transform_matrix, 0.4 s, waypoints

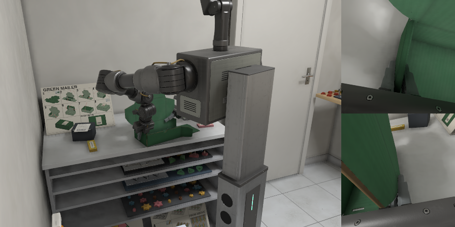R 554 -119 67, 14 90 -40, 99 -15 2, 3. L 515 102 28, 43 -5 -90, -13 -99 0, 13. Base. Camera -750 969 728, 71 -62 -34, -66 -75 -1
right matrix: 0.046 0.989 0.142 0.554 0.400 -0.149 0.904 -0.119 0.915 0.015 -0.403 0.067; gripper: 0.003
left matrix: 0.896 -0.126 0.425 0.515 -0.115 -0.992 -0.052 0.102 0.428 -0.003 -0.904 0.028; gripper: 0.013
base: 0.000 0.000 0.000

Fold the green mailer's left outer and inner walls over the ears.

right matrix: 0.067 0.988 0.143 0.553 0.416 -0.157 0.895 -0.119 0.907 0.000 -0.422 0.054; gripper: 0.000
left matrix: 0.860 -0.133 0.492 0.516 -0.116 -0.991 -0.065 0.102 0.496 -0.001 -0.868 0.007; gripper: 0.008
